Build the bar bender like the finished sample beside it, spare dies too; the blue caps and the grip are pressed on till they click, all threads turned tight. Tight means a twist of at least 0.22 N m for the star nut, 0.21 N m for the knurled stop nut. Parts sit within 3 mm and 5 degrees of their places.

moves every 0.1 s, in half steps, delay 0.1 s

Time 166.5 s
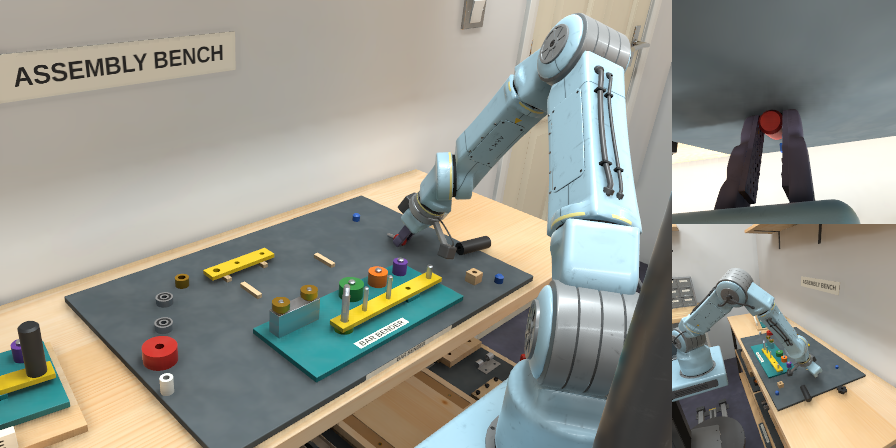C526 R542652531463587533432500426016e590544472

R500462467493514494500
R501476465488526489500
R501486471481536485500
R503492480477542484500
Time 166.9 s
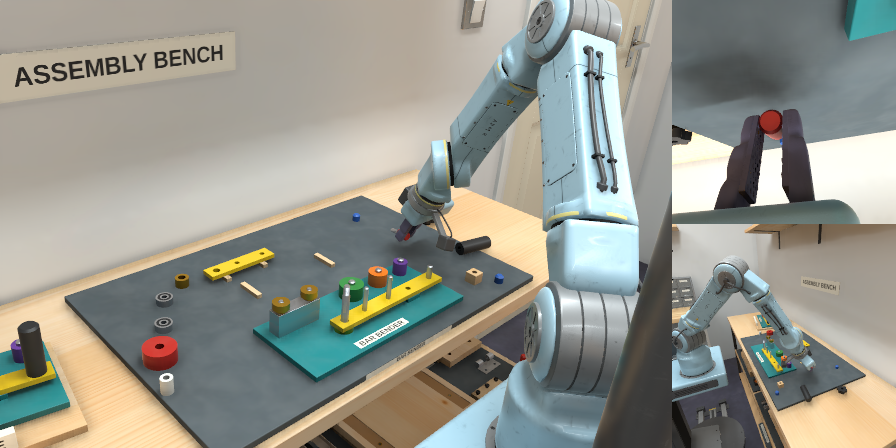C526 R542645524473591532423499436016e582534465

R504494484475544485500
R503492482475544485500
R501492480472546487500
R499494479471546491500
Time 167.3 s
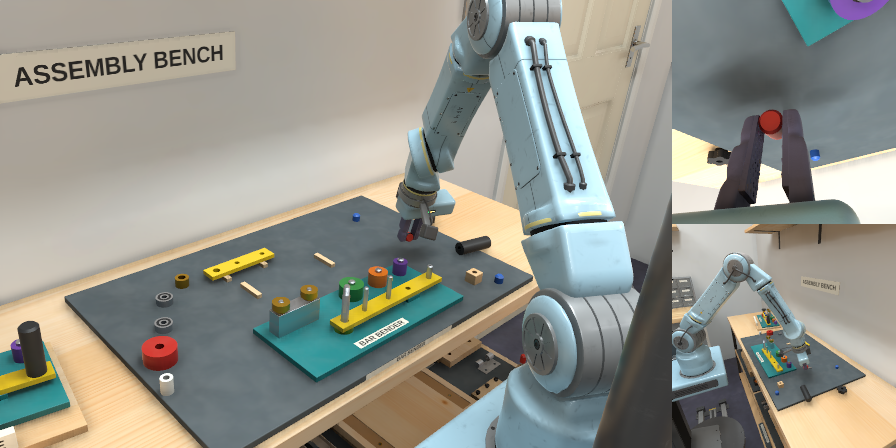C526 R543644520492597521406499465016e560530460

R500494477470544495500
R501492473470544496500
R499490471469544498500
R498488468469544500500
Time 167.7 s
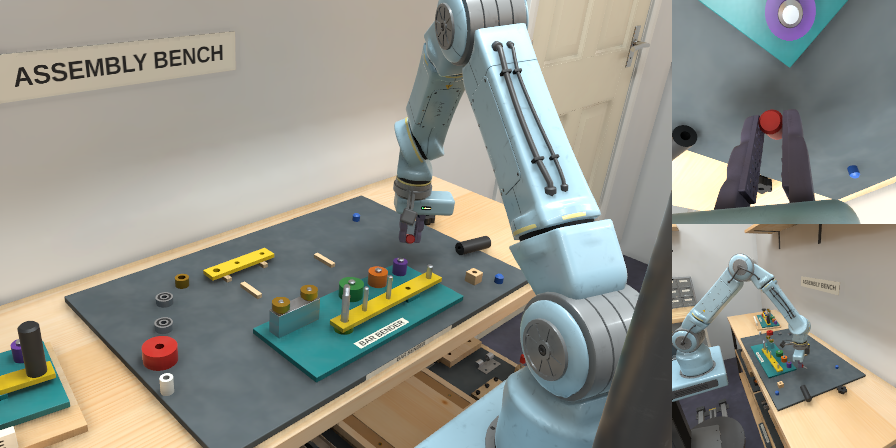C526 R543642515499600500400499499016e549532458

R497490470470544503500
R496488468471544507500
R496488468473544510500
R495486470472544511500
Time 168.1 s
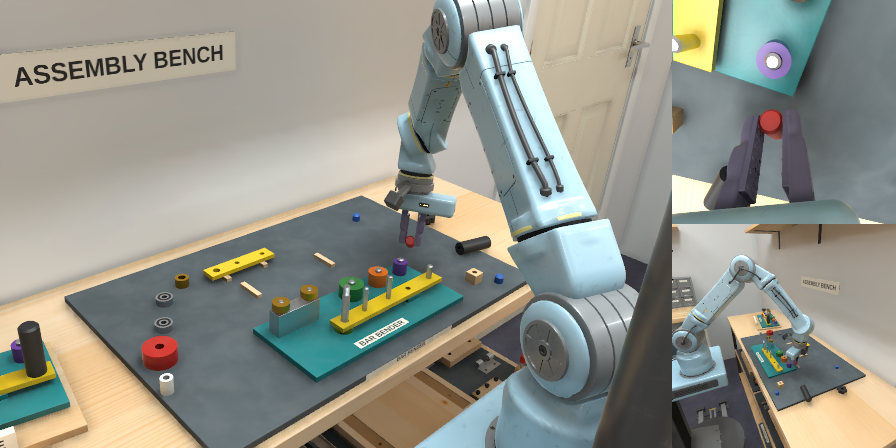C526 R543639508493598480405499532016e548533459

R493486469472544513500
R493486469473544516500
R495486472477544519500
R494488476479544519500
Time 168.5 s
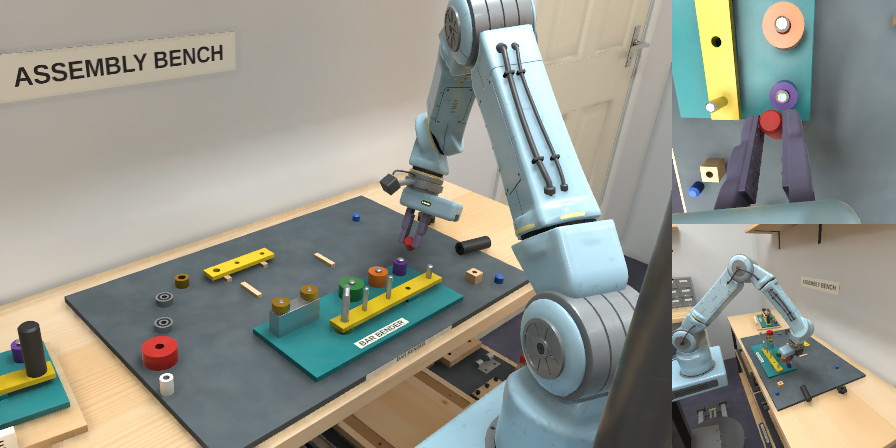C526 R541636501474591467422500562016e553532460

R493488478480544522500
R493488480481544524500
R494488482483544525500
R493490486485544525500
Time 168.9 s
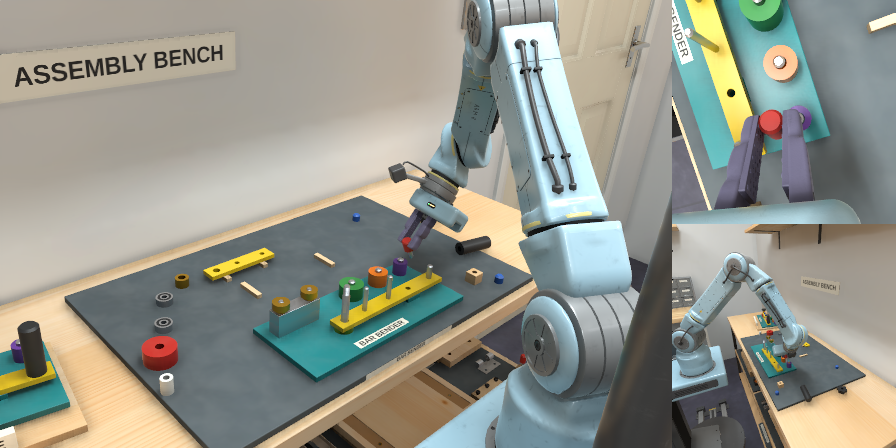C526 R540634497448579468447500585016e560531460

R493492488487544528500
R494492490491544529500
R496492493493544529500
R498492491495544528500
